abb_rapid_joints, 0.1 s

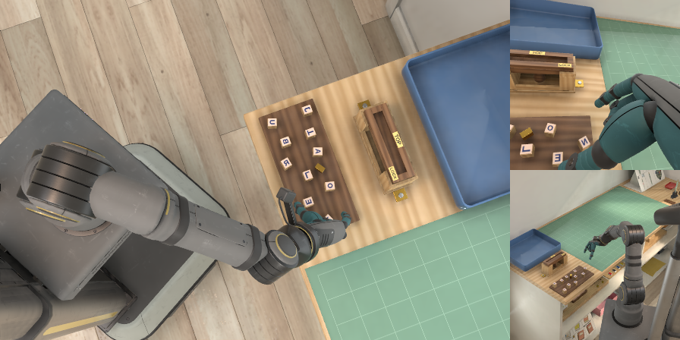R joints 67 14 -1 113 48 36 -33, 318 -352 148, 32 38 -87, 50 -85 -19, 50, tips 13 -4 105, 13 82 105, 5 37 63. Torso joints 522. Base. Camera 162 -346 1319, 11 11 -99, 66 -75 -1
MoveAbsJ [67.4,14.2,-0.8,113.4,48.4,36.4,-32.9], vmax, fine, tool0;
g_MoveTo 50.3;
Set_thumb [12.9,-3.7,104.5];
Set_index [13.0,81.5,105.2];
Set_middle [4.9,36.9,62.9];
Set_torso [521.6];
Set_base [0.0,0.0,0.0];

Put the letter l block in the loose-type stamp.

MoveAbsJ [62.0,8.0,2.3,126.0,56.1,17.6,-25.1], vmax, fine, tool0;
g_MoveTo 33.6;
Set_thumb [12.9,8.2,104.5];
Set_index [13.0,68.6,105.1];
Set_middle [4.9,36.9,62.8];
Set_base [0.1,0.0,0.0];
